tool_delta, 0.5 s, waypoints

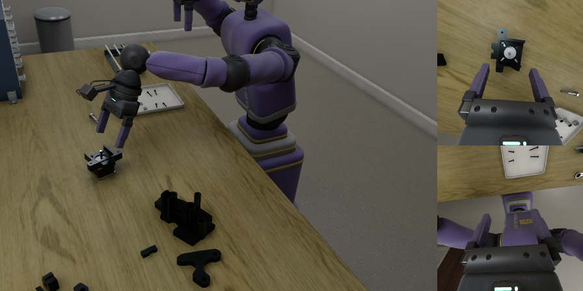R -72 366 1099, 0 100 0, -43 0 90, 68. L -208 528 783, -30 91 -29, -69 0 72, 68. Camera 621, 4 57 82, 100 -6 0

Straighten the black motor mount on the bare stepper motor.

R500500500 L487500529500500499500
